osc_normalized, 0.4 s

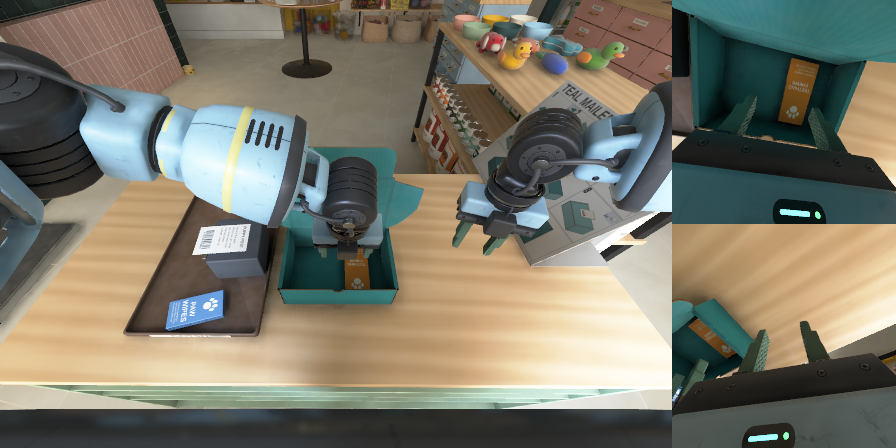R 468 -256 152, 0 0 -100, -33 -94 0, 44. L 479 -19 111, 22 0 -97, -1 -100 0, 74. Base. Head 0 50. Camera 197 0 538, 64 0 -77, 0 -100 0

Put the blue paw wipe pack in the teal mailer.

[0.000, 0.000, 0.000, 0.000, 0.000, 0.000, 0.19, -0.097, 0.573, 0.082, -0.007, 0.008, 0.026, -0.34, 0.000, 0.000, 0.000, 0.000, 0.000]
